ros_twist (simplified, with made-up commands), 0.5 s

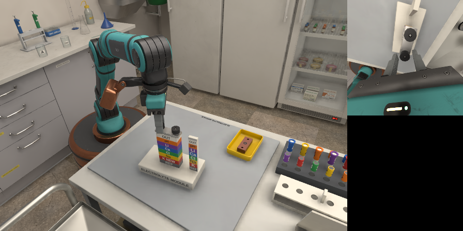R 929 -14 196, 0 0 -100, 85 -53 0, 38. Camera 1478 -253 649, -72 38 -58, 50 86 -7

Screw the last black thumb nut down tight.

twist: {linear: {x: 0.000, y: 0.002, z: 0.028}, angular: {x: 0.00, y: 0.00, z: 0.00}}
gripper: {position: 0.038}
